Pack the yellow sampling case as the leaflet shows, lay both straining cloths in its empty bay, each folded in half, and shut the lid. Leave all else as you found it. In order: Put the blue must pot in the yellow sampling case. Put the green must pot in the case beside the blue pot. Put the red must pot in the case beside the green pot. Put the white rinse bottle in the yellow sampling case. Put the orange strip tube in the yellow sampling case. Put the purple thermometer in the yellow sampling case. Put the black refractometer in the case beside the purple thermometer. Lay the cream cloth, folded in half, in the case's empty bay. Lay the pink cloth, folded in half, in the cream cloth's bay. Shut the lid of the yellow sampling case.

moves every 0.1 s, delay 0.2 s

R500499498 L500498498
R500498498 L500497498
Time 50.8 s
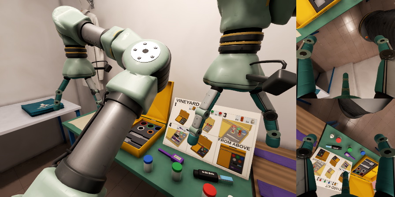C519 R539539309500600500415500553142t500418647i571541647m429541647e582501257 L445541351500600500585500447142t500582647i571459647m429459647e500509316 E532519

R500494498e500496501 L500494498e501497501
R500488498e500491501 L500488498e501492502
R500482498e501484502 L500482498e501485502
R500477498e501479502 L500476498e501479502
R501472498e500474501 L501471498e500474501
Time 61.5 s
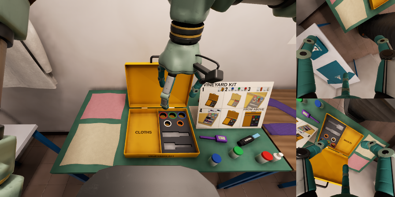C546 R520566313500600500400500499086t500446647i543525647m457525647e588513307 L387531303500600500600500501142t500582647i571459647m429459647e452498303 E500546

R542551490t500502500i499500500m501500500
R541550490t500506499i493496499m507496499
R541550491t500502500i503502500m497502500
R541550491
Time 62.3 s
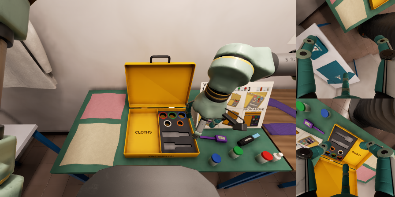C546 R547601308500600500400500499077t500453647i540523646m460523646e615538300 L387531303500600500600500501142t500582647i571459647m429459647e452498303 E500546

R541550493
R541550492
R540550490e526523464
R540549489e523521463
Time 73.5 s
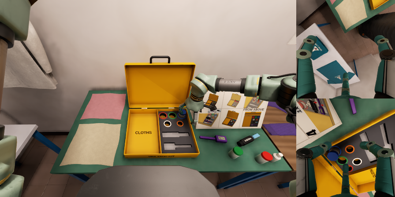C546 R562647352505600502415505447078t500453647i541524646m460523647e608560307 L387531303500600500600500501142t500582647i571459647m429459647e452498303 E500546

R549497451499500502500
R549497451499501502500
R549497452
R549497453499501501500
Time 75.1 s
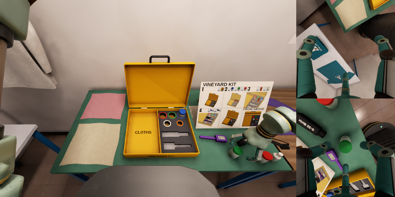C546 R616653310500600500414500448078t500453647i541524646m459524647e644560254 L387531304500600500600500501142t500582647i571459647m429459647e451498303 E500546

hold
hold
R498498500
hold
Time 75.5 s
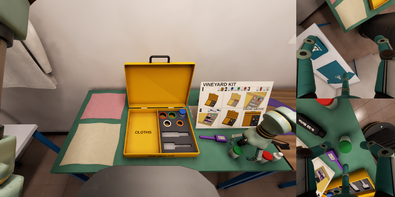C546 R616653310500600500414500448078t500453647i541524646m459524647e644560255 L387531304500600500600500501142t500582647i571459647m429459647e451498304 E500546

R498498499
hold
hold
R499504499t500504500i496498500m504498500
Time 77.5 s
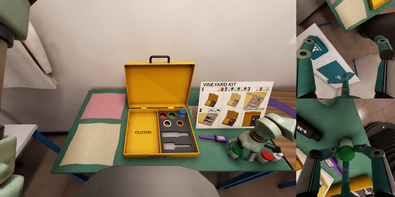C546 R616663311500600500414500448039t500475647i525515647m476515648e642562260 L387531304500600500600500501142t500582647i571459647m429459647e451498303 E500546

Rt500512497i492495497m513492496
Rt500513496i490494495m515491494
Ri489494495
hold
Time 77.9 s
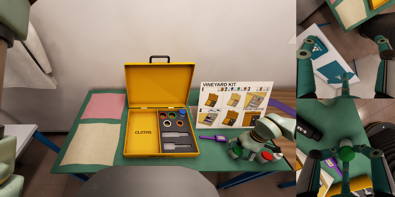C546 R616663311500600500414500448037t500476647i524514647m476515647e642562260 L387531304500600500600500501142t500582647i571459647m429459647e451498303 E500546

Rm513491495
hold
hold
R499485499
R499470499
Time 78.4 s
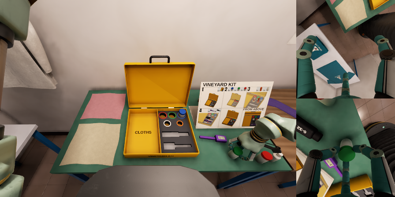C546 R616663311500600500414500448036t500477647i524514646m476515647e642562260 L387531304500600500600500501142t500582647i571459647m429459647e451498303 E500546

R497452501
R492443503
R478447511i488493495m514490494
R464458520t500512495i487492494m516489493
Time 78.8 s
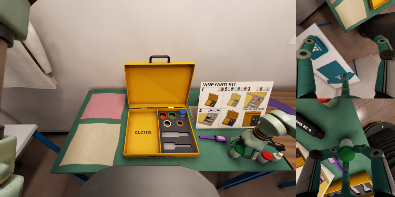C546 R616656311500600500414500449036t500477647i524514646m476515647e643560256 L387531304500600500600500501142t500582647i571459647m429459647e451498303 E500546

R451474528t500514495i485491494m517488492e487491546
R444486532t500510496i489494496m513491494e480492557
R440493534e474495563
R440496534e470497562
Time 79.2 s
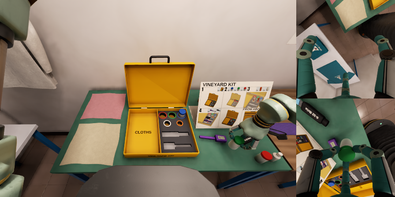C546 R607641317500600500414500449036t500477647i524514646m476514647e642557261 L387531304500600500600500501142t500582647i571459647m429459647e451499304 E500546

R440497534500500501500e467500560
R440497533e463501558
R440497533e459501556
R440497534
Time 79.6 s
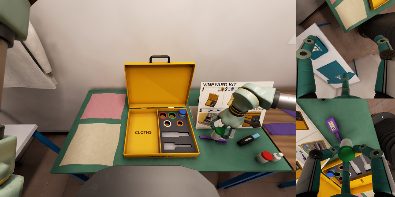C546 R587640328501600500414500448036t500477647i524514646m476514647e633555280 L387531304500600500600500501142t500582647i571459647m429459647e451498303 E500546

R441498536
R442497539
R446497542
R451497547
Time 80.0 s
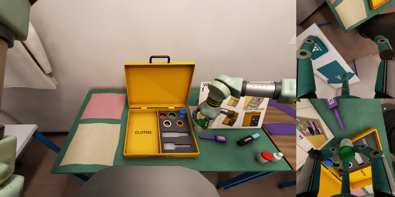C546 R568639340500600500414500448036t500477647i524514646m476514647e619556298 L387531303500600500600500501142t500582647i571459647m429459647e451498303 E500546

R456499551
R461501553
R467510549
R473520541t500512496i487493495m515490494
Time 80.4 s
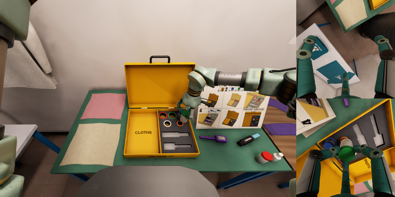C546 R551639355500600499414500448036t500477647i524514646m476514647e602557311 L387531303500600500600500501142t500582647i571459647m429459647e452498303 E500546

R483527526t500513495i485492494m516489493
R491528512t500514494i484491493m518488492
R498520503
Rt500510496i489494495m513491494
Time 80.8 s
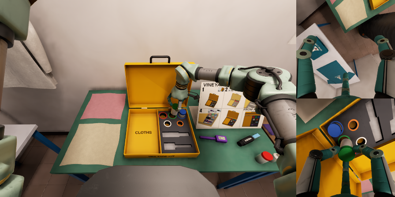C546 R542645369500600499414499448036t500477647i524514646m476514647e586563319 L387531303500600500600500501142t500582647i571459647m429459647e452498303 E500546

hold
hold
Ri489494496
hold
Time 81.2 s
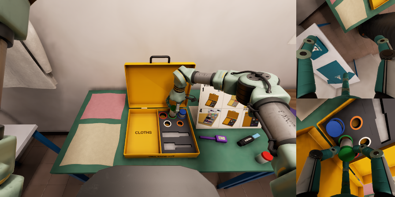C546 R541650371500600500414500448036t500477647i524514646m476514647e584567319 L387531303500600500600500501142t500582647i571459647m429459647e452498303 E500546

hold
hold
R501498498
R502498498
hold
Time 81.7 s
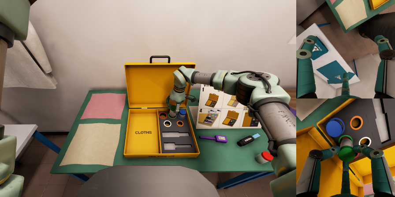C546 R541650371500600500414500448036t500477647i524514646m476514647e584567319 L387531303500600500600500501142t500582647i571459647m429459647e452498303 E500546

hold
hold
R500499499
R500501500
R499503501
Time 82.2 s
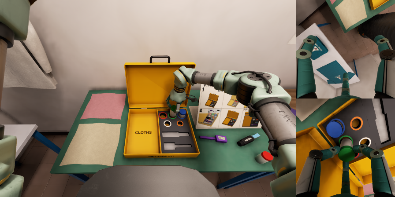C546 R541650371500600500414500448036t500477647i524514646m476514647e584567319 L387531303500600500600500501142t500582647i571459647m429459647e452498303 E500546

R499505501
R500505500
R500506499
R501506499
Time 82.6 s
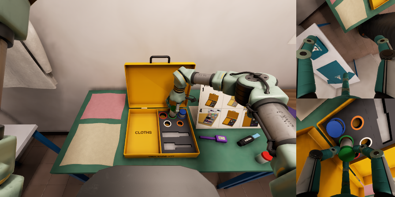C546 R541652371500600500414500448036t500477647i524514646m476514647e583568319 L387531303500600500600500501142t500582647i571459647m429459647e452498303 E500546

R500506498
R500506498
R500506498
R500506499
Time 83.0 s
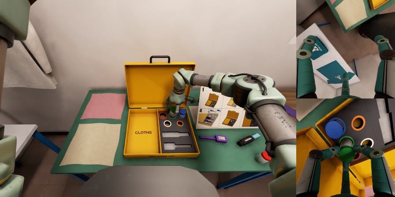C546 R541654371500600500414500448036t500477647i524514646m476514647e582569319 L387531303500600500600500501142t500582647i571459647m429459647e452498303 E500546

R500506499
R500506499
R500506498
R500506498
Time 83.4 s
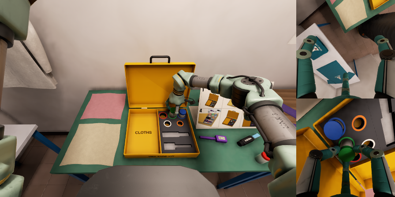C546 R541656371500600500414500448036t500477647i524514646m476514647e582571319 L387531303500600500600500501142t500582647i571459647m429459647e452498303 E500546

R500506498
R500506498
R501506499
R501504499
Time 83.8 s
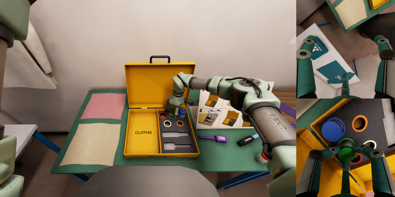C546 R541659371500600500414500448036t500477647i524514646m476514647e581573319 L387531303500600500600500501142t500582647i571459647m429459647e452498303 E500546

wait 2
R500499498t499509497i489495496m513491495
R500500498t500504499i495497499m506496498
Rt500499500i501500500m500500501
R500499498t500499500i501501500m499501500
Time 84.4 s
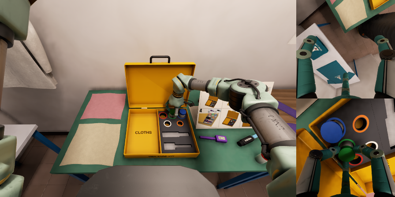C546 R541661371500600500414500448036t500477647i524514646m476514647e581574319 L387531303500600500600500501142t500582647i571459647m429459647e452498303 E500546

R500496498t500497500i502501500m498501500
R500485498t500497500i503502500m497502500
R503473496t500489499i508504500m492504499
R513465485500499500500t500482499i515508500m486507499
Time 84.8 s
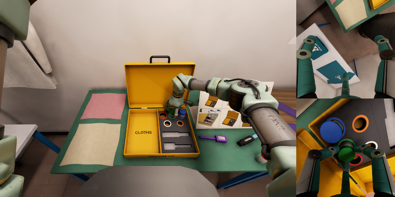C546 R541660371500600500414500448041t500474647i526515646m474516647e581574319 L387531303500600500600500501142t500582647i571459647m429459647e452498303 E500546

R525465469500497500500t500481499i514508500m487507499
R536475456500496500500t500488500i509505500
R542486449500495500500i503502500
R546495447500495500500
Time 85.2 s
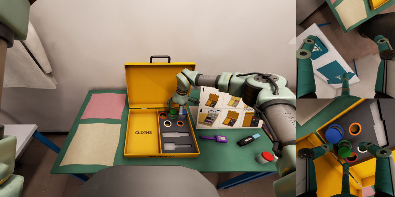C546 R546650366500600500415500447074t500455646i539523646m462522647e589567317 L387531303500600500600500501142t500582647i571459647m429459647e452498303 E500546

R548497449500494500500
R551498453499494500500e550491463
R554498457499494500500e546492461
R558499461499495500500e544493458
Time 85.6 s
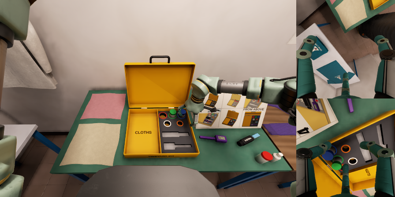C546 R561648350500600501419500442078t500453647i541524646m459524646e608563307 L387531303500600500600500501142t500582647i571459647m429459647e451498303 E500546

R560499465500495500500e543493454
R562500467500495500500
R562499468500494500500
R562498468500494500500
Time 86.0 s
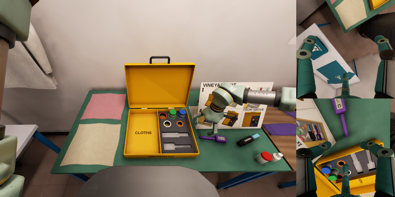C546 R580649337500600500422500437078t500453647i541524646m459524646e624560293 L387531303500600500600500501142t500582647i571459647m429459647e452498303 E500546

R562498468500495499500
R562498468500495499500
R562498469500495499500
R562499468499495500500
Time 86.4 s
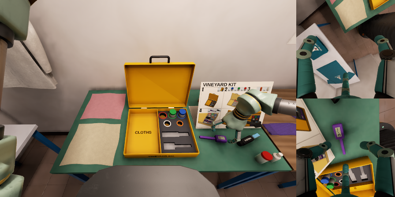C546 R601648327500600501427500432078t500453647i541524646m459524646e636559276 L387531303500600500600500501142t500582647i571459647m429459647e451498303 E500546

R562499468499495500500
R561498468500494500500
R562498468500494499500
R562500468500494499500
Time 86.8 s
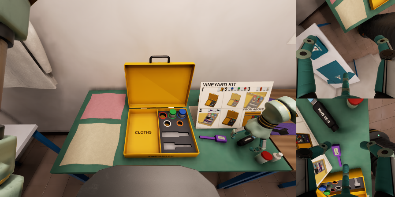C546 R622648317499600500431500428078t500453647i541524646m459524646e642559259 L387531304500600500600500501142t500582647i571459647m429459647e451498303 E500546

R559503469500495499500
R548509475500496500500
R534514482500497500500
R518512490
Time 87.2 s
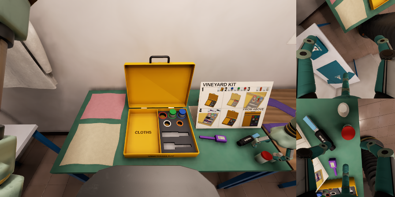C546 R642649308500600500436500424078t500453647i541524646m459524646e645559245 L387531304500600500600500501142t500582647i571459647m429459647e451498304 E500546

R508507495
hold
hold
hold
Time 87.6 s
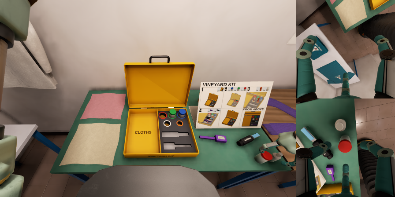C546 R649653304499600500437500422078t500453647i541524646m459524646e645560242 L387531304500600500600500501142t500582647i571459647m429459647e451499304 E500546

hold
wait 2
R497498499
hold
hold
